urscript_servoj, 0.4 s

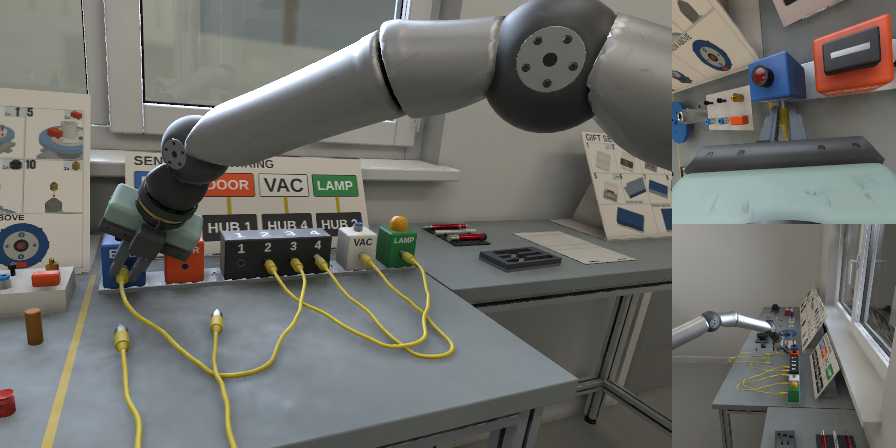R joints 47 68 0 45 -3 31 51, 605 -625 45, 38 -46 -81, -90 1 -43, 14. Torso joints 455. Camera 573 3 296, -39 -88 -27, -92 38 9
servoj([0.8257, 1.1864, -0.0075, 0.7923, -0.0498, 0.5335, 0.8941])
rq_move(223)
set_torso([0.455])

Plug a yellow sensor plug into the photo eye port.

servoj([0.8251, 1.1907, -0.0130, 0.7891, -0.0518, 0.5153, 0.8954])
rq_move(255)
